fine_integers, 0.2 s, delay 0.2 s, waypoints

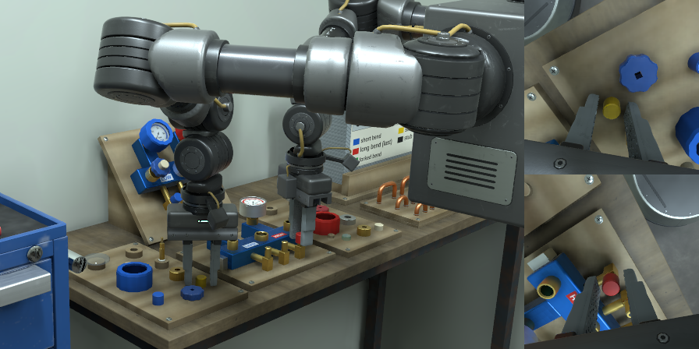R 409 -10 43, 0 0 -100, -89 46 0, 28. L 470 198 15, 0 0 -100, 75 66 0, 30. Base. Camera -340 1237 595, 53 -79 -29, -82 -57 4
40918,-1007,4343,16348,-26794,-40,2785,47018,19765,1508,12918,28581,-27,2954,0,0,0

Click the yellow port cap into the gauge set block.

40990,-1026,4222,16408,-26805,-4,2786,47018,19765,1508,12910,28576,-30,854,-19,0,-5
